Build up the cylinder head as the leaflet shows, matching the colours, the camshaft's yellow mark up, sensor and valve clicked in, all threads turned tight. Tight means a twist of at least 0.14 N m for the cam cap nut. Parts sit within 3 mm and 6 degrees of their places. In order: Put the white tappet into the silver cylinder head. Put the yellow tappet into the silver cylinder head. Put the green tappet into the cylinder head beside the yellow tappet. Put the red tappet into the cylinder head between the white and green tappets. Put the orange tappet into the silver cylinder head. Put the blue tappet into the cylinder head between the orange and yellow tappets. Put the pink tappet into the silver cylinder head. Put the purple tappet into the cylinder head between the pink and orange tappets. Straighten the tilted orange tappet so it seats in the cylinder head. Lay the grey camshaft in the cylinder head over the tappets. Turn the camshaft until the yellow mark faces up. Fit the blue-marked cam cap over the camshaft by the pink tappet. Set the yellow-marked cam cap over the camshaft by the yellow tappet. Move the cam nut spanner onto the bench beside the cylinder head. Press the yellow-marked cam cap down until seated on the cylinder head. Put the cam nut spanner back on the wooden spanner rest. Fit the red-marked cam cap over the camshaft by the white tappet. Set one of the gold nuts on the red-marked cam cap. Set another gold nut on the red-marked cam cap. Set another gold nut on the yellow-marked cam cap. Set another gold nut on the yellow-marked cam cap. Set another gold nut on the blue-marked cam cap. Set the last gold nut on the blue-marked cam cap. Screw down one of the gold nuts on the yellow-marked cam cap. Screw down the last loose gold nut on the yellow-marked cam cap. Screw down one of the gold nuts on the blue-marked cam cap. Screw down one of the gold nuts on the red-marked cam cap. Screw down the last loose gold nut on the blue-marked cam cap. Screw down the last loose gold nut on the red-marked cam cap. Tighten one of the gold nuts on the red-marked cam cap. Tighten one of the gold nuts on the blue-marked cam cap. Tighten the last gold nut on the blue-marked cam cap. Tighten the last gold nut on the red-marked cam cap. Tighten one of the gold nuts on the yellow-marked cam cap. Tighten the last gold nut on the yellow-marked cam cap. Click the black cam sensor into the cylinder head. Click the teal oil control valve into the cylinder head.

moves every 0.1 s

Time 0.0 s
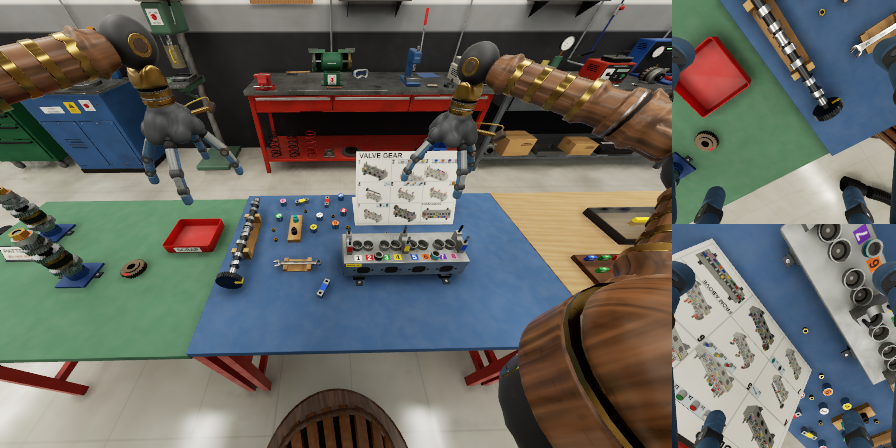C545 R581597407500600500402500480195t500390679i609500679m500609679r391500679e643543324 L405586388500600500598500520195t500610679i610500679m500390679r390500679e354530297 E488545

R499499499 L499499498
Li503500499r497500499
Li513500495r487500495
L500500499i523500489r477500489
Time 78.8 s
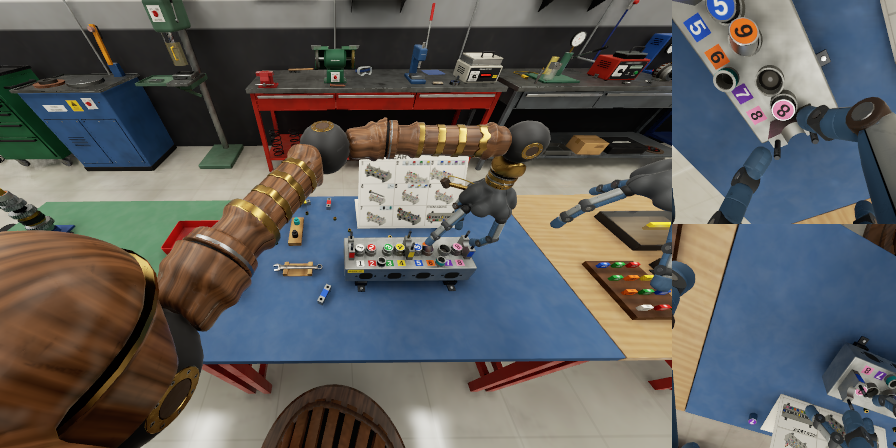C546 R660597338500600500406500535195t500390679i646500657m500609679r354500657e668543235 L598623365500600500471500596042t500530679i631500669m500469679r369500669e493559367 E520546

L499473499i513500490r485500489
L499483499i512500491r488500490
L499492499i508500493r492500493
Li504500496
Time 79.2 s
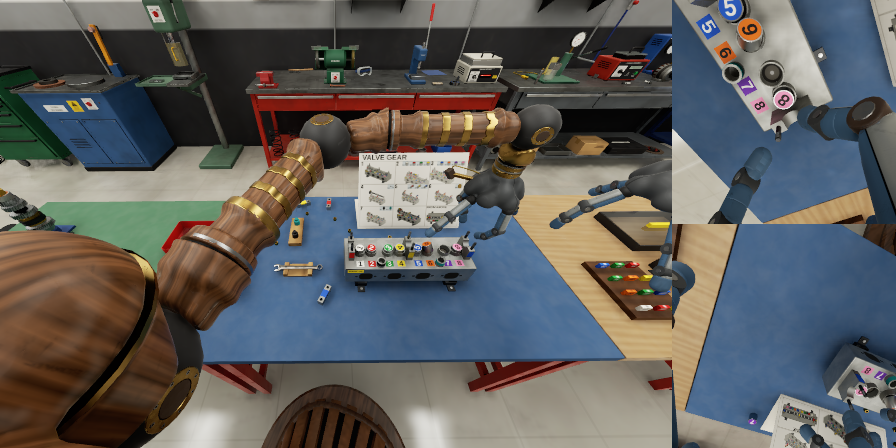C546 R660597338500600500406500535195t500390679i646500657m500609679r354500657e668543235 L598617365500600500471500596042t500531679i644500659m500469679r356500659e493555367 E520546

Li502500498
Lr499500499
hold
B499499506
Lr499500500 B498498517
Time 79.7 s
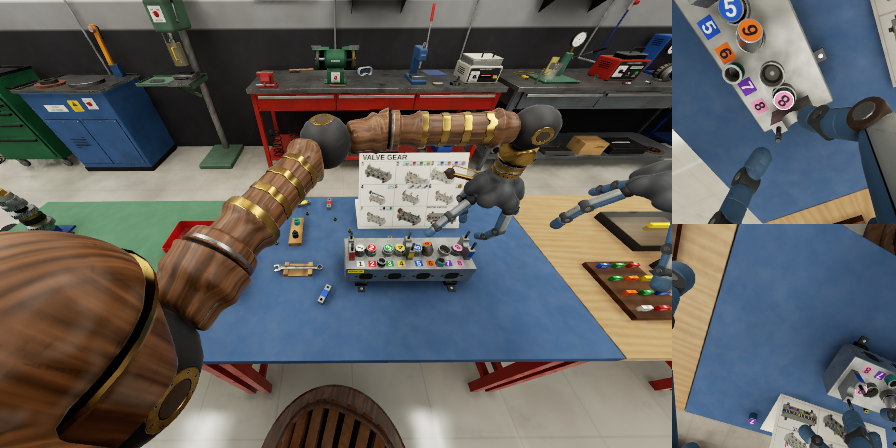C546 R660597338500600500406500535195t500390679i646500657m500609679r354500657e668543235 L598618365500600500471500596042t500531679i646500657m500469679r355500658e493555367 E520546

L498499500 B498496530
B497494542
B496492552
B495492560
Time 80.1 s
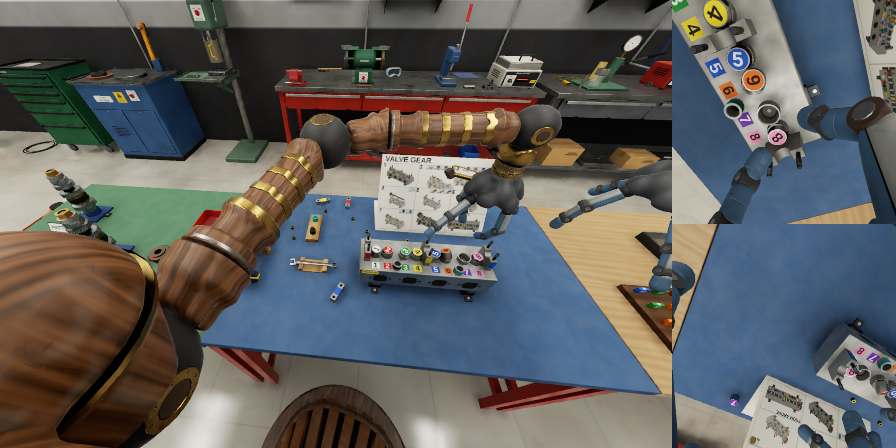C546 R659597338500600500406500535195t500390679i646500657m500609679r354500657e668543235 L597618365500600500471500596042t500531679i646500657m500469679r354500657e493555367 E520546

B495491567
B494490572
B494489576
B494489577
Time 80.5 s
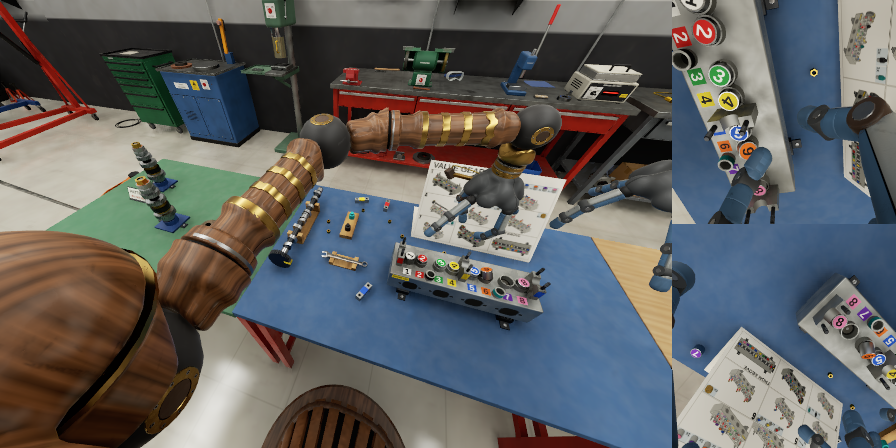C546 R659597338500600500406500535195t500390679i646500657m500609679r354500657e668543235 L598618365500600500471500596042t500531679i646500657m500469679r354500657e493555367 E520546

B495489576
B495490572
B495491567
B495492559
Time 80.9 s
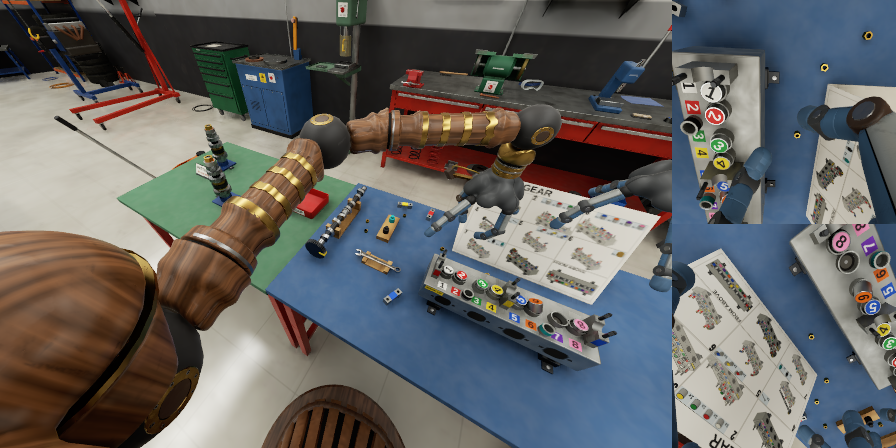C546 R660597338500600500406500535195t500390679i646500657m500609679r354500657e668543235 L598618365500600500471500596042t500531679i646500657m500469679r354500657e493555366 E520546

B496493551
B497495541
B498496529
B499498516
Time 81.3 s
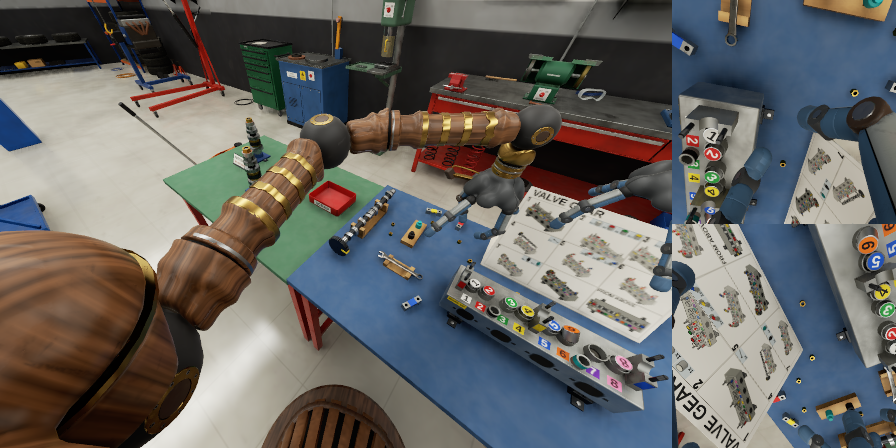C546 R660597338500600500406500535195t500390679i646500657m500609679r354500657e668543235 L598617365500600500471500596042t500531679i646500657m500469679r354500657e493555367 E520546

hold
hold
hold
hold
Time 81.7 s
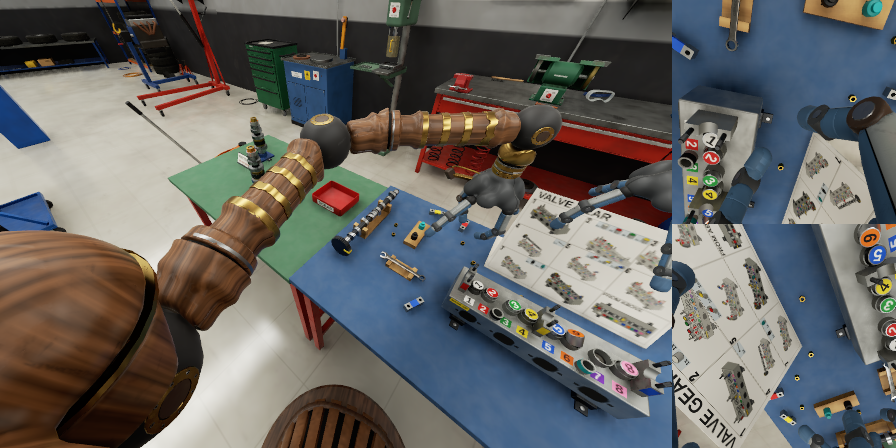C546 R660597338500600500406500535195t500390679i646500657m500609679r354500657e668543235 L598617365500600500471500596042t500531679i646500657m500469679r354500657e493555367 E520546

hold
E486500
E459500
E425499
E396499
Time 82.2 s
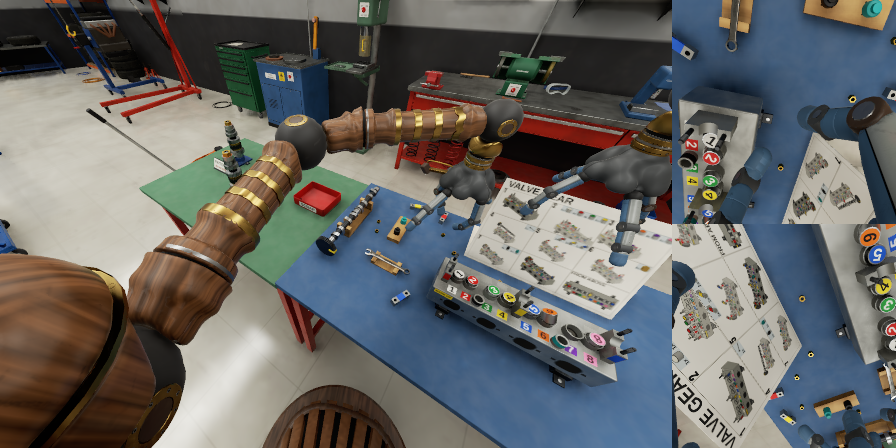C546 R643597360500600500402500522195t500390679i646500657m500609679r354500657e666543259 L578618378500600500458500591042t500531679i646500657m500469679r354500657e474555364 E512546

E383498
E388498
E411499
E446499
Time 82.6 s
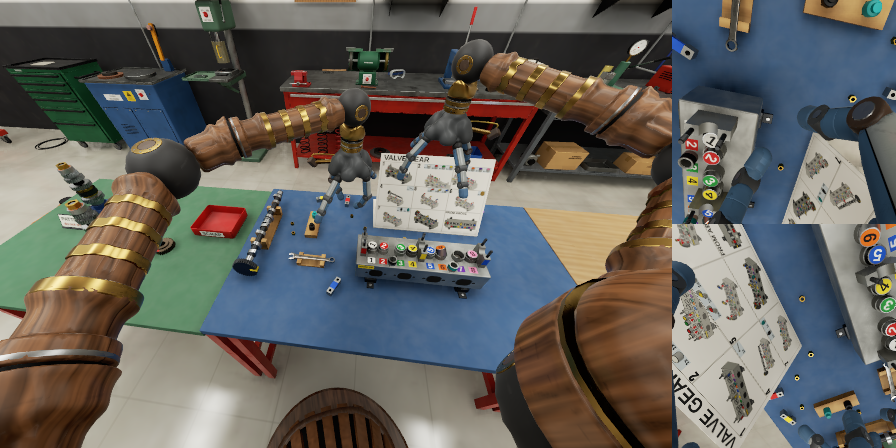C545 R570597411500600500403500474195t500390679i646500657m500609679r354500657e636543332 L504618397500600500421500561042t500531679i646500657m500469679r354500657e418555338 E485545

hold
hold
hold
hold
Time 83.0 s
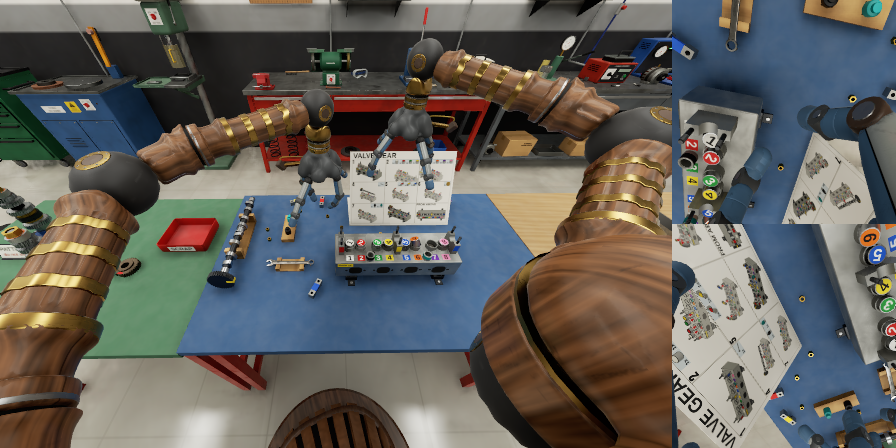C545 R554597417500600500406500466195t500390679i646500657m500609679r354500657e627543344 L489618397500600500416500554042t500531679i646500657m500469679r354500657e409555330 E480545

hold
hold
R504499501t500504500m500497500
R510498505t500509500m500491500
R517498508t500512500m500488500
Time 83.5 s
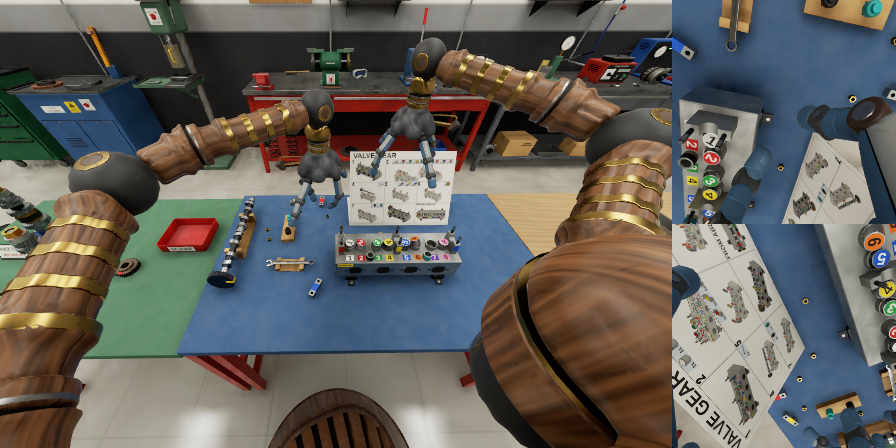C545 R557597419500600500406500466186t500397679i646500657m500603679r354500657e627544344 L489618397500600500416500554042t500531679i646500657m500469679r354500657e409555330 E480545

R522498511t500510500m500489500
R529498514t500507500m500489500e503502498
R536498517t500505500m500489500e503500497
R542498518t500505500m500489500e503502498
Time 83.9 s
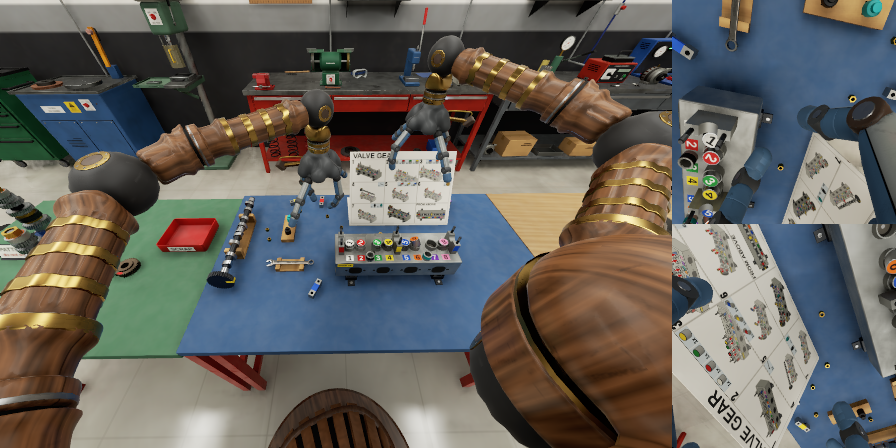C545 R571597426500600499406499466162t500407679i646500657m500589679r354500657e630544342 L489618397500600500416500554042t500531679i646500657m500469679r354500657e408555330 E480545

R545498519t500506500m500489500e503504498
R547499519t500507500m500489500e502504500
R549501518500499498500t500508500m500489500e500504501
R550502517499497497500t500508500m500489500e496503505
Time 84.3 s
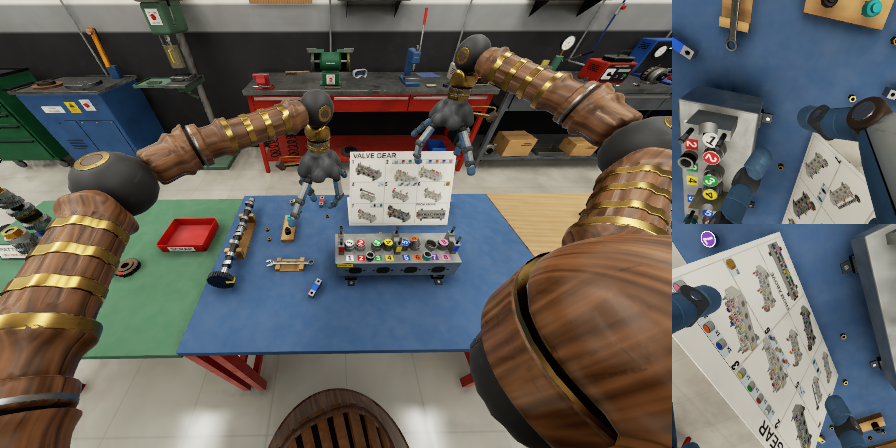C545 R592597435500600498407500464140t500416679i646500657m500576679r354500657e631545340 L489618397500600500416500554042t500531679i646500657m500469679r354500657e408555330 E480545

R550504516498496497500t500508500m500489500e493503508
R550506515497495496500t500508500m500488500e490502510
R550508513497494496500t500508500m500488500e488502514
R549511510496494495500t500508500m500488500
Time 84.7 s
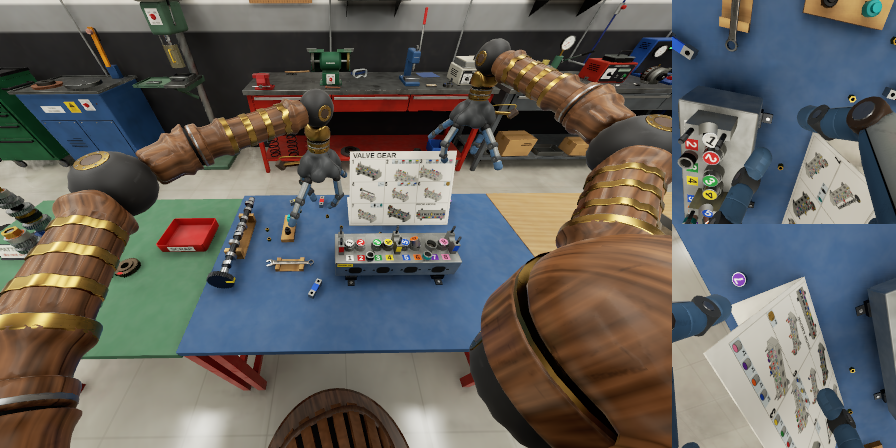C545 R615601441504600493410501457116t500426679i646500657m500562679r354500657e629546343 L489618397500600500416500554042t500531679i646500657m500469679r354500657e408555330 E480545

R549516507496493494500t500509500m500488500
R547522503495492495500t500511500m500487500
R544526499494492495500t500512500m500487500
R539532495494492495500t500512500m500487500e490515510
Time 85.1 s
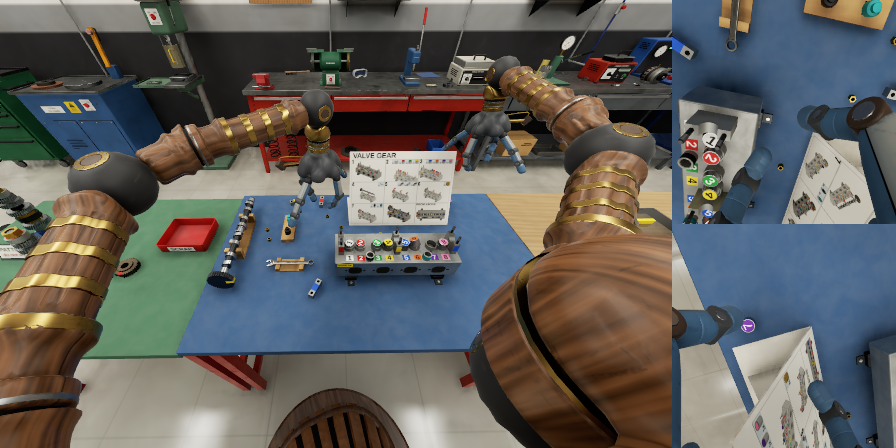C545 R635612442511598484416501446087t500440679i646500657m500547679r354500657e625551347 L489618397500600500416500554042t500531679i646500657m500469679r354500657e408555330 E480545

R533537492495492495500t500513500m500487500e494516509
R526541490495493495500t500513500m500488500
R520543489495494496500t500513499m500493499
R513543489496495497500t500513499m500496499
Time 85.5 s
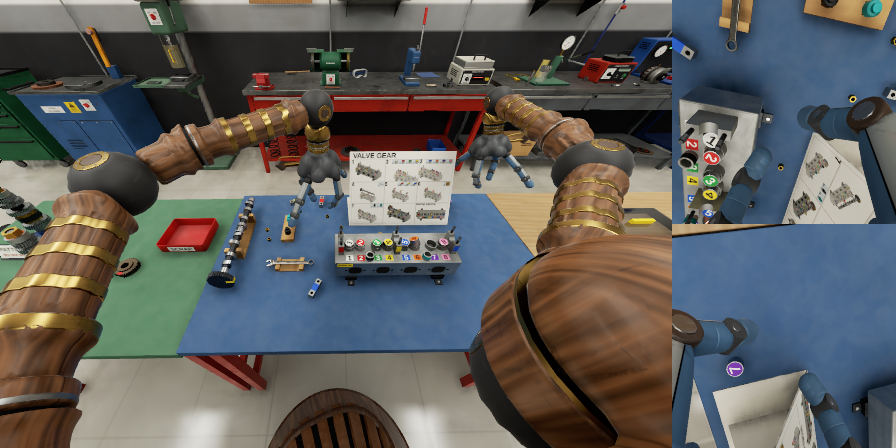C545 R647630438518596478421500438058t500456679i646500657m500534679r354500657e625559349 L489618397500600500416500554042t500531679i646500657m500469679r354500657e408555330 E480545

R507540490497495497500t500513500
R503534492498496498500t500502499i499500501m500493498r501500501
R501528495499498499500t500511494i496500504m500478490r504500504e493515506 Le505503502
R499521497499499499500t500501500i500500501m500499500r500500501
